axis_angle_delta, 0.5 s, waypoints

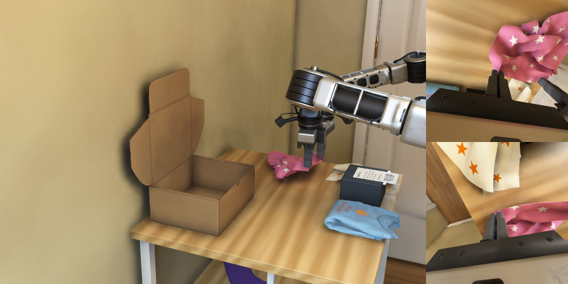R 531 -128 56, -1 4 -100, -24 97 5, 2. L 489 14 81, 5 -13 -99, 37 -92 14, 2. Base. Camera -257 1237 652, 64 -69 -34, -74 -68 0

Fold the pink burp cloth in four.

right position: -0.6 2.4 6.2; rotation: 0.87 0.20 0.46 3.6; gripper: 0.0
left position: -0.8 2.8 4.6; rotation: 0.19 0.17 -0.97 1.9; gripper: 0.1
base: 0.0 0.0 0.0
